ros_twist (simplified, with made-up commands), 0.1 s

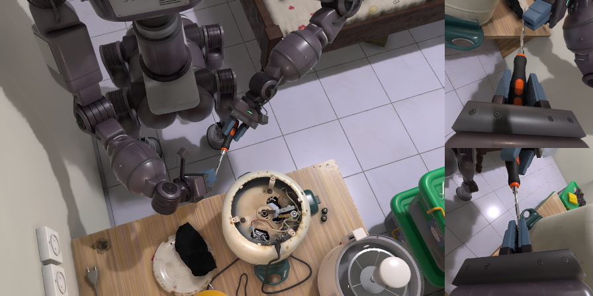R 582 61 111, -40 73 -55, 39 68 62, 4. L 458 154 102, 54 -70 -47, -46 -71 52, 30. Camera 995 19 1281, -39 8 -92, 22 98 -1

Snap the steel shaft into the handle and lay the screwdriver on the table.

right_twist: {linear: {x: -0.011, y: 0.005, z: 0.001}, angular: {x: 0.00, y: 0.00, z: 0.00}}
right_gripper: {position: 0.000}
left_twist: {linear: {x: 0.000, y: 0.000, z: 0.000}, angular: {x: 0.00, y: 0.00, z: 0.00}}
left_gripper: {position: 0.000}
